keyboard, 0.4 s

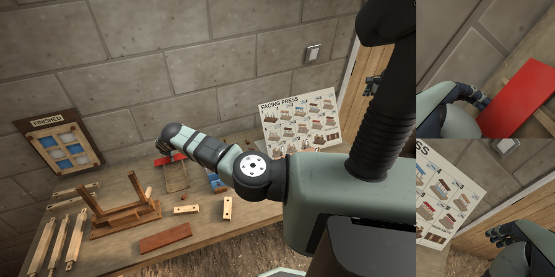R 592 452 744, 0 100 1, 23 -1 97, 81, tips 13 -10 103, 18 89 104, 3 90 105, -11 90 102. L -290 756 843, 1 100 2, 28 1 -96, 54, tips 12 -4 105, 20 -70 105, 5 -72 105, -8 -34 55. Base. Camera 779, -7 61 79, 99 12 0

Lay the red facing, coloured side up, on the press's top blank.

L> x17 thumb 1 -3 0 middle 0 3 0 ring 0 -1 -3
